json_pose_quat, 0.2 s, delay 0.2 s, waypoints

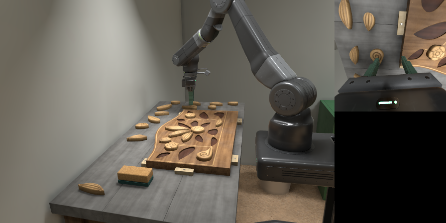R 488 -350 865, 0 1 -100, -13 99 1, 63. Base. Camera 213 954 1259, 29 -90 -32, -96 -28 -7
{"arm": {"position": [0.488, -0.350, 0.865], "rotation": [0.001, 0.067, -0.998, -0.004], "gripper": 0.063}, "base": [0.000, 0.000, 0.000]}

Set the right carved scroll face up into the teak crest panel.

{"arm": {"position": [0.496, -0.397, 0.855], "rotation": [0.000, 0.045, -0.999, 0.001]}}
